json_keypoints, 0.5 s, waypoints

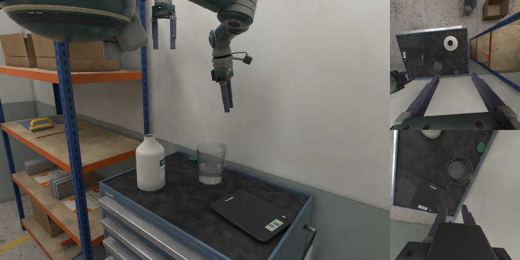R 431 -176 324, 21 -8 -97, 94 27 18, 33. L 370 82 527, 0 0 -100, 0 100 0, 80. Camera -296 -614 482, 75 60 -28, 63 -77 2
{"right": {"points": [405.3, -166.3, 441.2, 405.9, -183.0, 319.5, 455.7, -168.5, 329.2]}, "left": {"points": [369.6, 81.6, 647.0, 369.5, 131.6, 527.1, 369.7, 31.6, 527.0]}}

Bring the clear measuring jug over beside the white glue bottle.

{"right": {"points": [387.2, -145.0, 380.4, 407.1, -173.4, 262.6, 436.7, -130.2, 269.0]}}
